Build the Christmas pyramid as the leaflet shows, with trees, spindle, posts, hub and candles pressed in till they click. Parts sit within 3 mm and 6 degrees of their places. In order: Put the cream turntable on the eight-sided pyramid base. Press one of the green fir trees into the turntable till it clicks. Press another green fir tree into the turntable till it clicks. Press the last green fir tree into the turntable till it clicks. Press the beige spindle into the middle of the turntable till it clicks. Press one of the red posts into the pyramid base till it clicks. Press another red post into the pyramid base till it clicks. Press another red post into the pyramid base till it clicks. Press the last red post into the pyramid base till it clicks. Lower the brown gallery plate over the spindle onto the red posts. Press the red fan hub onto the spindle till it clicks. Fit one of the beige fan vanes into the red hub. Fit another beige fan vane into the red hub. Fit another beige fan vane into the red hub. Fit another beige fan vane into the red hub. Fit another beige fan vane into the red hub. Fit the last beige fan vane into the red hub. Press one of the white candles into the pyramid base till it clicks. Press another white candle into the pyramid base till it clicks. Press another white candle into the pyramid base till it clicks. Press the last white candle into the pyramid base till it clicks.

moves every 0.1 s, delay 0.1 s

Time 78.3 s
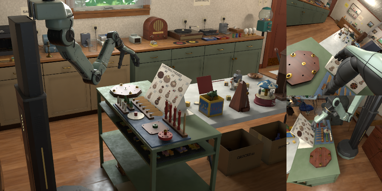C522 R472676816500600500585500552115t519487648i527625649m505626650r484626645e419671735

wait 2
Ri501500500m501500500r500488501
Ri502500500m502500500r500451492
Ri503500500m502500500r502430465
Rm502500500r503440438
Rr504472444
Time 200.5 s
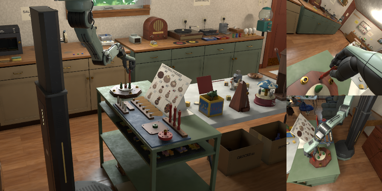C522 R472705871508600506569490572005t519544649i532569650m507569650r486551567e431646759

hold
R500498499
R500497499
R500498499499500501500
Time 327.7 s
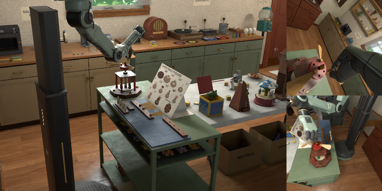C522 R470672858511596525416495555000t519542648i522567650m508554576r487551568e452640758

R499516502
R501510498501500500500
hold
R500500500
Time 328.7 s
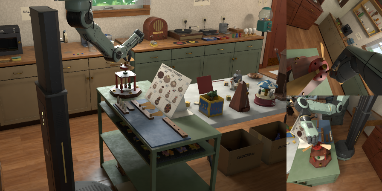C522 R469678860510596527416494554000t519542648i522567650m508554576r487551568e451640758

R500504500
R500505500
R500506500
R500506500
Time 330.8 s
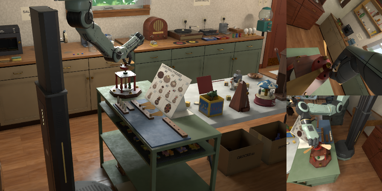C522 R469683860510596527415494552005t519539648i521571650m508554576r487551568e451640758

R500499499i500502500m500498508r500499506
R500495499i500502500m500499505r500499506
R500489499m499499507r500499507
R501481497500501500500t500498500i499503500m499500506
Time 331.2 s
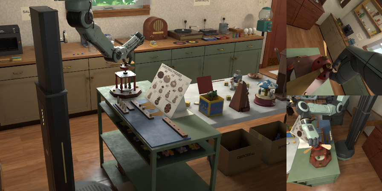C522 R469682860510596527415494552008t519537648i521575650m508553583r487550573e451640758

R503475491499502500500r500499504
R507476478498504501500
R512481464498507502500m500500502r500500501
R515491455497508503500
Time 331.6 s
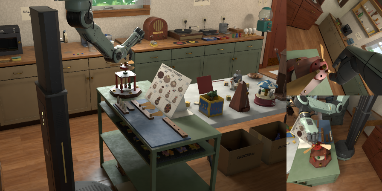C522 R470674857511596526416495554011t519535648i520578650m508553588r487549579e452642756

R517499451497508504500
R517508452497508504500
R516514453496508503500
R516518454496508503500
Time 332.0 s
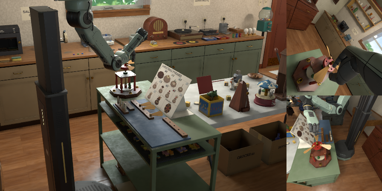C522 R478671835509597522425493565011t519535648i520578650m508553590r487549579e453651743

R516521455496508503500
R515524455496507503500
R515525456497507503500
R515526458497507503500
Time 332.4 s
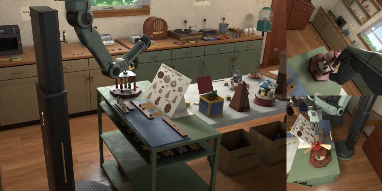C522 R485680815507598516433493574011t519535648i520578650m508553590r487549579e451659729

R514527459497506503500
R514528459497506503500
R514528458497507503500
R513529458498507503500
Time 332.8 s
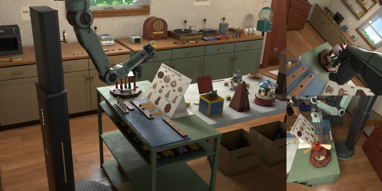C522 R491692796504599512441492581011t519535648i520578650m508553590r487549579e448664718

R513529459498507503500
R513529459498507502500
R512529460498507502500
R511530461497507502500
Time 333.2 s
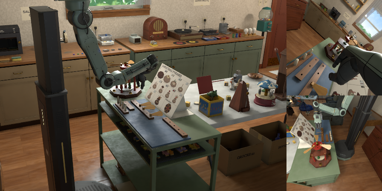C522 R498705778500600510451492587011t519535648i520578650m508553590r487549579e444668708

R511532461497507502500
R510533468498506501500
R506534476499505501500
R503528487
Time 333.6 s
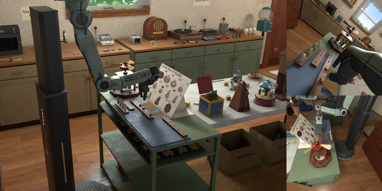C522 R502719761497600507460492591011t519535648i520578650m508553590r487549579e441669702

R501519495
R501509499
hold
hold
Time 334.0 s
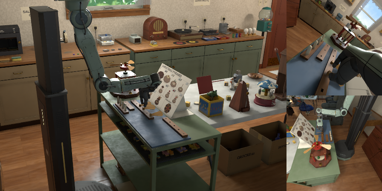C522 R503728758497600507462493592011t519535648i520578650m508553590r487549579e440669700

hold
hold
R500505501
R500511501500501500500t500501501i500497500
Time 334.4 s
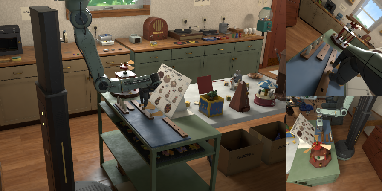C522 R504728758497600507462493592011t519535648i520578650m508553590r487549579e440669700

R500513501t501504501i501494500
R499511500
R500506500t501506500i501494500
R500502500t500506500i501494500
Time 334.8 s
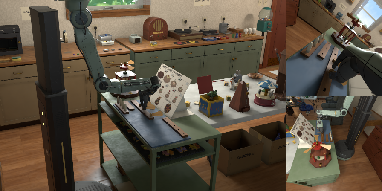C522 R503733758497600507463493593005t520538649i521573650m508553590r487549579e440669701

Rt500506500i501494500
Rt499501500i500496500
Rt500507497i500493497m500500499r500500499
R500500500t501513495i502488495m500500496r500500496
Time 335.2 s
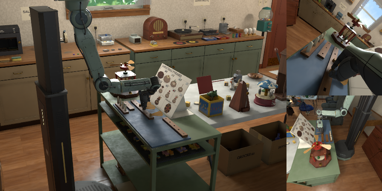C522 R503733758497600507463493593001t520541650i522569651m508553590r487549579e440669701

R500495500t502519493i503484493
R500489500m500500496r500500496
R500486500m500500496r500500497
R500488500t502516495r500500497
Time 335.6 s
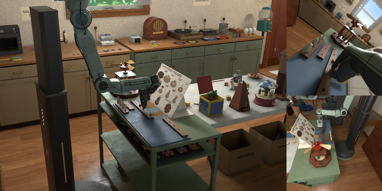C522 R504731758498600507463493593000t519543648i522568650m508553586r487549575e440669700

R500493500m500500496r500501497
R500498500
Rm500500496r500501497
hold
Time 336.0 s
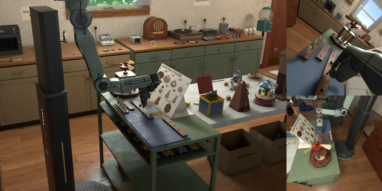C522 R503727758497600507463493593000t519543648i522568650m508553581r487550571e440669700

R500499500m500500497r500501497
R500494501m500501497
R499487503
R497478511500501500500r500501499
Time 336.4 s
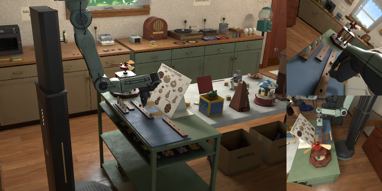C522 R504725758498600507463493593000t519543648i522568650m508554577r487551568e440669700

R495470520500502500500
R494467529500503499500
R494468537500503499500
R495469541500504500500
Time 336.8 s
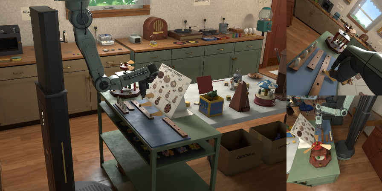C522 R501713768499600506466494594000t519543648i522568650m508554576r487552568e439669702

R498471542501504500500
R500472543501504500500
R501471543501505499500
R501472543501506499500
